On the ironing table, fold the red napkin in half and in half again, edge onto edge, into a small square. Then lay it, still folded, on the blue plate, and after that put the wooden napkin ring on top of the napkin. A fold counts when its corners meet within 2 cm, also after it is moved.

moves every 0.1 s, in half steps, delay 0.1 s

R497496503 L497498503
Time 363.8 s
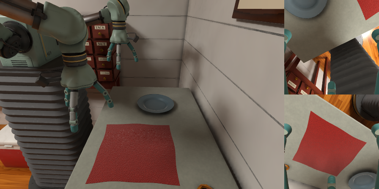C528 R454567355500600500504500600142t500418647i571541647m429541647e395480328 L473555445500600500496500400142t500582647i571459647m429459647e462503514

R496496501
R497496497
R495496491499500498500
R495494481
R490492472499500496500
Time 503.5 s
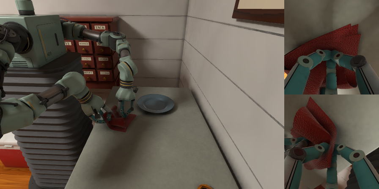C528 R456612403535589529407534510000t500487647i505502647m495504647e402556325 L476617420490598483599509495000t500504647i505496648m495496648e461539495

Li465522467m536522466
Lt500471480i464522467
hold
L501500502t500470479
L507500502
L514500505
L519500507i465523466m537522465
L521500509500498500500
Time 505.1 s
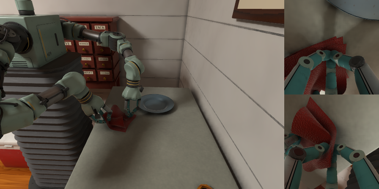C528 R456612403536589529407534510000t500487647i505502647m495504647e402556325 L483617422490598483599509495000t500504647i504495648m495495648e461540494

hold
hold
hold
R496500501500508500500
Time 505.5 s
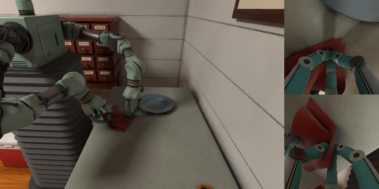C528 R456612403535589529407534510000t500487647i505502647m495504647e402556325 L484617422490598483599509495000t500504647i504495648m495496649e461540494

R494502502500518500500
R492506502500524500500
R493506504499526498500e510508508
R496504507499522498500e532474504
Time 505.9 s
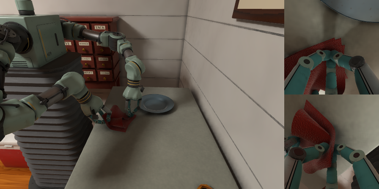C528 R456613403538589525408534519000t500487647i505502647m495504647e402558325 L484617422490598483599509495000t500504647i504495648m495496649e461540494

R497502505499516498500e549434499
R498500499500512500500e547424496
hold
hold
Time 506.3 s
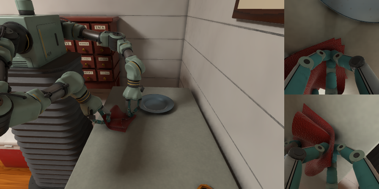C528 R455613403541589521410535527000t500487647i505502647m495504647e409551326 L484617422490598483599509495000t500504647i504495648m495496649e461540494

hold
hold
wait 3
L502500506
L503500510
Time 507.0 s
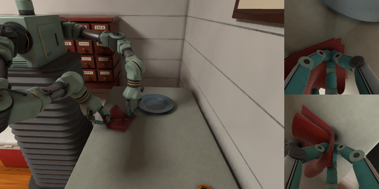C528 R455613403541589521411535528000t500487647i505502647m495504647e410548325 L484617422490598483599509495000t500504647i504495648m495496649e461540494

L504500515
L507500519
L508500521
L506500521i465523466
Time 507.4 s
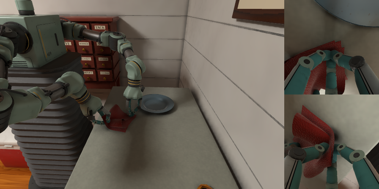C528 R455613403541589521410535528000t500487647i505502647m495504647e410548325 L485617424490598483599509495000t500504647i504495648m494496649e461540495

L505500519
hold
L503500510
hold
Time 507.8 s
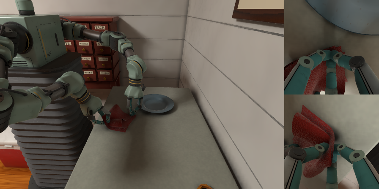C528 R455613403541589521410535528000t500487647i505502647m495504647e410548325 L486617426490598483599509495000t500504647i505495648m495496649e462539497

hold
hold
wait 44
L497482503
L495466503
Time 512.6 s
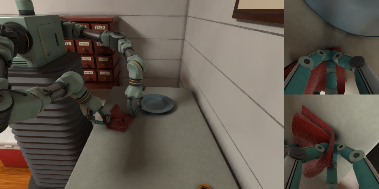C528 R455613403541589521410535528000t500487647i505502647m495504647e410548325 L486617426490598483599509495000t500504647i505495648m495496649e462539497

L489448507498502494500
L483438513495506489500
L473438522492512479500
L465442530488516472500t500501499i499502498m501502498
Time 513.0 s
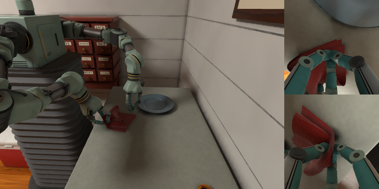C528 R455613403541589521410535528000t500487647i505502647m495504647e410548325 L485610427494598482600505494000t500504647i505495648m495496649e463535501

L461450531488516470500m501501498
L464458526487514475500t500501499i499501499
L476472517491510484500t500492495i490506493m511506493
L486484508t500495497i493504496m507504496
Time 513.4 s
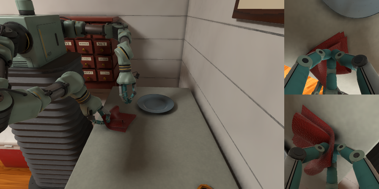C528 R455613403541589521410535528000t500487647i505502647m495504647e410548325 L480602432508597475598488485000t500507647i507495648m493495648e464528513

hold
hold
hold
hold
L487508514489504499500i494504497
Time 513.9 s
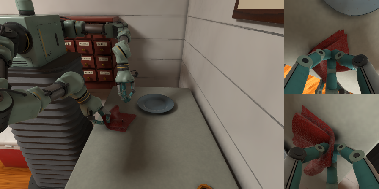C528 R455613403541589521410535528000t500487647i505502647m495504647e410548325 L479601432509596474598486484000t500507647i506496648m493496648e464527515

L476516525481506497500
L463528539470508498500
L456530545464510497500
L453534548462512496500
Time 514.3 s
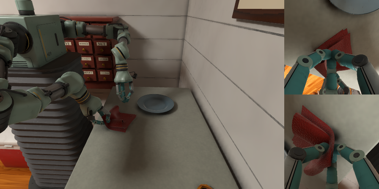C528 R455613403541589521410535528000t500487647i505502647m495504647e410548325 L476603435509593466597484482000t500507647i506496648m493496648e463531523

L455534547462512496500i494503496
L457530541464510497500
L466524534470508498500t500496498
L475514523481506499500
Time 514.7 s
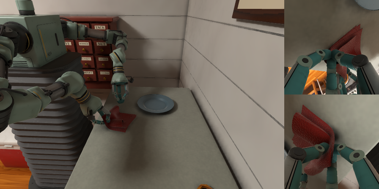C528 R455613403541589521410535528000t500487647i505502647m495504647e410548325 L469609442508584446596478480000t500507647i506495647m493496648e457544542

L487506512
hold
hold
Li495503497
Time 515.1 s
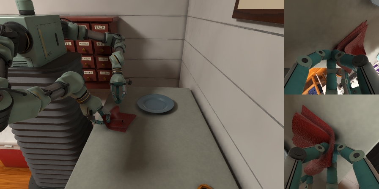C528 R455613403541589521410535528000t500487647i505502647m495504647e409548325 L466611444507579439595476480000t500507647i506495647m493496648e453549548

Lm506503497
Lt500511498i509495500m491495500
hold
Lt500515502i507496500m493496500
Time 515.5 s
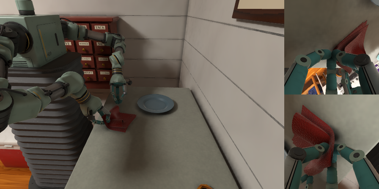C528 R455613403541589521410535528000t500487647i505502647m495504647e410548325 L466611444507579439595476480005t500511646i509494647m491494647e453549548

Lt500521504i503499500m497498500
Lt500522503m500500499
Lt500520501
Lt500519500i499501500
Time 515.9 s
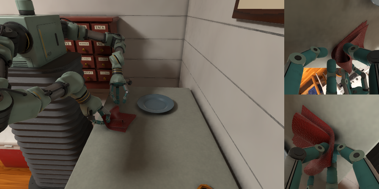C528 R455613403541589521410535528000t500487647i505502647m495504647e410548325 L466611444507579439595476480029t500535649i514492647m486492647e453549548

Lt500519499
Lt500517498
Lt500510498
hold
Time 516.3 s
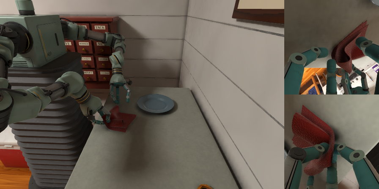C528 R455613403541589521410535528000t500487647i505502647m495504647e410548325 L466611444507579439595476480043t500557648i513492647m487492647e453549548

hold
Lt500476500i497502500m503502500
hold
Lt500479499
Lt500492499
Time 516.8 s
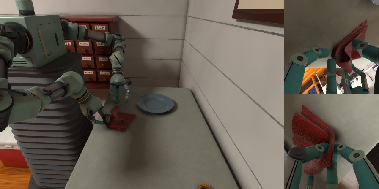C528 R455613403541589521410535528000t500487647i505502647m495504647e410548325 L466611444507579439595476480030t500542647i511493647m488493647e453549548

hold
hold
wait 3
L492492494504494493500
L487486483510488485500
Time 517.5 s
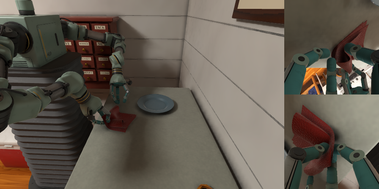C528 R455613403541589521410535528000t500487647i505502647m495504647e410548325 L466611444507579439595476480022t500534646i510494647m490494647e453549548

L480480472516482475500
L479478466519478472500
L478478463521476470500e538472403
L480480464517478473500e550406377
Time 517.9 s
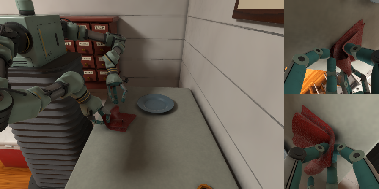C528 R455613403541589521410535528000t500487647i505502647m495504647e410548325 L464609441520582446593467485022t500534646i510494647m490494647e456549541

L484486473513484480500e549344367
L493492489e532354396
hold
hold
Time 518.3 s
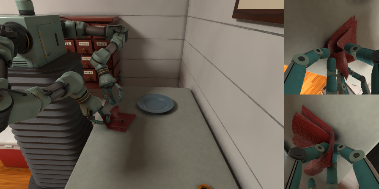C528 R455613403541589521410535528000t500487647i505502647m495504647e410548325 L462607435536582456589456491022t500534646i510494647m490494647e464530521

L500496506500498500500
hold
hold
hold
